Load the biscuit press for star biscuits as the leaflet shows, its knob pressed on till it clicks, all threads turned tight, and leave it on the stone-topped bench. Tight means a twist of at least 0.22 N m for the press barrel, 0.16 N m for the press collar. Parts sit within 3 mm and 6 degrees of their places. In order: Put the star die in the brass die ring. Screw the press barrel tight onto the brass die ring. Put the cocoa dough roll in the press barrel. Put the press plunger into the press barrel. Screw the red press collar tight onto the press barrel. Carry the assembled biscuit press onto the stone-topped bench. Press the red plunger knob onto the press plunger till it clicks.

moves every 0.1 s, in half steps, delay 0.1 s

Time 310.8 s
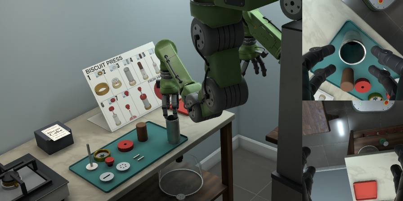C527 R578685635500600500421500438126t518426647i518574647m482574647r482426647e618650576 L498705616500600500487500401055t518536646i518465646m482464646r482535646e525664548

L501548497
L501534497t500498500i500502500m500503500r500497500
L501524497t500492500i500508500m500508500r500492500
L501514497t500488500i500512500m500512500r500488500
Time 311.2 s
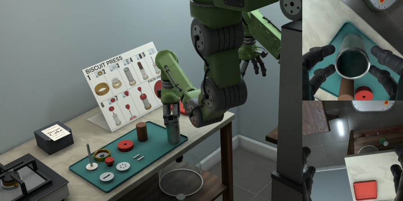C527 R578685635500600500421500438126t518426647i518574647m482574647r482426647e618650576 L498714616500600500487500401054t518535646i518465646m482465646r482534647e526668546

L501506497t500488500i500512500m500512500r500488500
Lt500497499i500505499m500505499r500494499
Lt500490496i500517494m500518494r500482494
Lt500479491i500532486m500533486r500467485
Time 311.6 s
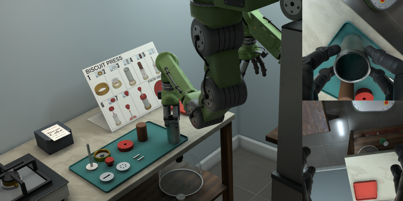C527 R578685635500600500421500438126t518426647i518574647m482574647r482426647e618650576 L499715616500600500487500401036t518526646i518473647m482472647r482527647e526669546

Lt500473489i500539481m500540481r500460480
hold
Lt499478491i500534485m500535485r500464484
Lt499484494i500526490m500527490r500472489
hold
L499498498
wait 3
